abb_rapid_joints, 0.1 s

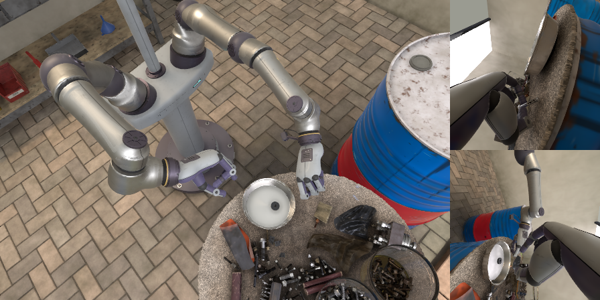R joints 5 29 66 38 58 -126, 633 -249 164, 65 13 -75, -1 99 16, 14, tips 17 26 137, 25 76 138, 5 36 98, -11 30 88. L joints -17 76 25 37 28 -97, 811 -73 13, 66 -16 -73, -23 89 -40, 0, tips 17 -41 113, 24 -58 114, 6 -32 79, -11 -28 70. Camera 841 -401 837, -37 29 -89, 75 66 -9
T_ROB_R: MoveAbsJ [5.3,29.2,66.0,38.4,58.3,-126.3], vmax, fine, tool0;
T_ROB_R: g_MoveTo 13.6;
T_ROB_R: Set_thumb [16.5,26.1,136.6];
T_ROB_R: Set_index [24.7,75.9,138.2];
T_ROB_R: Set_middle [5.5,36.5,98.3];
T_ROB_R: Set_ring [-10.9,30.2,87.6];
T_ROB_L: MoveAbsJ [-17.4,76.4,25.4,36.7,27.8,-97.0], vmax, fine, tool0;
T_ROB_L: g_MoveTo 0.0;
T_ROB_L: Set_thumb [16.9,-41.2,112.6];
T_ROB_L: Set_index [23.7,-58.2,114.0];
T_ROB_L: Set_middle [5.5,-31.8,78.7];
T_ROB_L: Set_ring [-11.0,-27.9,70.2];

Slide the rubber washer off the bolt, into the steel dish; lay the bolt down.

T_ROB_R: g_MoveTo 13.5;
T_ROB_R: Set_thumb [15.8,25.9,136.6];
T_ROB_R: Set_index [24.1,76.0,138.2];
T_ROB_R: Set_middle [5.5,35.8,97.8];
T_ROB_R: Set_ring [-10.9,30.3,87.8];
T_ROB_L: MoveAbsJ [-17.2,76.8,25.5,37.5,27.6,-98.0], vmax, fine, tool0;
T_ROB_L: Set_thumb [18.0,-43.7,110.6];
T_ROB_L: Set_index [23.7,-52.5,110.1];
T_ROB_L: Set_middle [5.5,-31.1,79.6];
T_ROB_L: Set_ring [-10.9,-28.0,69.9];
